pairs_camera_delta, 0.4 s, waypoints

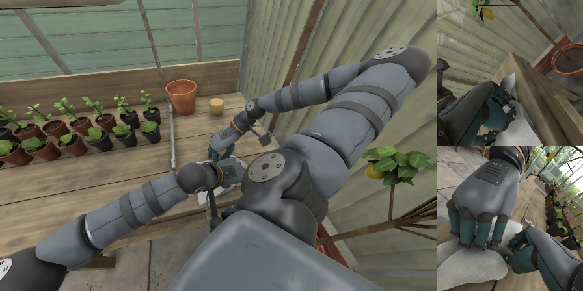R 11 52 546, -2 64 77, -95 23 -22, 0, tips 17 45 121, 21 60 125, 5 58 125, -12 55 121, -28 56 109. L 37 118 488, -7 35 93, -94 28 -18, 5, tips 15 -40 121, 20 -62 124, 4 -59 124, -12 -63 122, -28 -61 109. Camera 467, 0 -64 -77

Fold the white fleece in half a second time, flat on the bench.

R: position x=+1 y=-3 z=-3 rotation rx=+0.0 ry=+0.2 rz=-0.3 thumb thumb_x=+0 thumb_y=+9 thumb_z=-4 index index_x=-1 index_y=-8 index_z=-2 middle middle_x=+0 middle_y=-4 middle_z=-2 ring ring_x=+0 ring_y=+0 ring_z=+0 little little_x=+0 little_y=+0 little_z=+0 | L: position x=-4 y=-1 z=-3 rotation rx=+0.1 ry=-0.5 rz=+0.6 grip=-5 thumb thumb_x=+2 thumb_y=-11 thumb_z=-4 index index_x=+0 index_y=+7 index_z=-2 middle middle_x=+0 middle_y=+4 middle_z=-1 ring ring_x=+1 ring_y=+5 ring_z=-2 little little_x=+0 little_y=+1 little_z=+0
